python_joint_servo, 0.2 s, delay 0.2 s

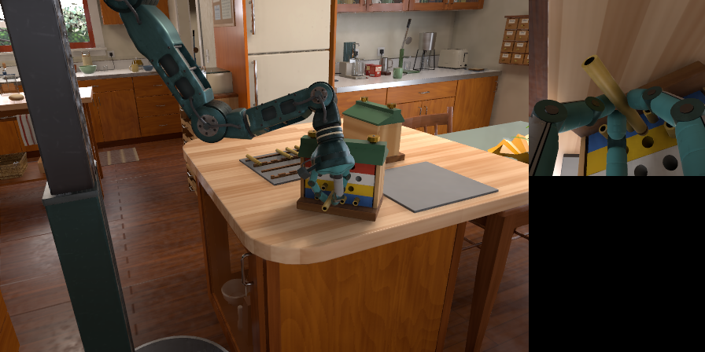R joints 34 23 86 -25 -93 -111, 455 -265 984, 17 16 -97, 25 95 20, 9, tips 0 -10 150, 17 10 153, -8 5 149. Torso joints 834. Base. Camera -23 -971 1377, 36 86 -37, 92 -40 -3
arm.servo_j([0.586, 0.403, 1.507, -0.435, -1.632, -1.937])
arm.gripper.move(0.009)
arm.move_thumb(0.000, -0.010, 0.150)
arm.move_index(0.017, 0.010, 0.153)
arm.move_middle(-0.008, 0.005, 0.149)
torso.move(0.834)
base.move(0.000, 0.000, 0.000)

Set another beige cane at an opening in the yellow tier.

arm.servo_j([0.559, 0.423, 1.476, -0.444, -1.637, -1.902])
arm.gripper.move(0.000)
arm.move_thumb(0.002, -0.006, 0.148)
arm.move_index(-0.003, -0.004, 0.140)
arm.move_middle(-0.003, 0.009, 0.148)
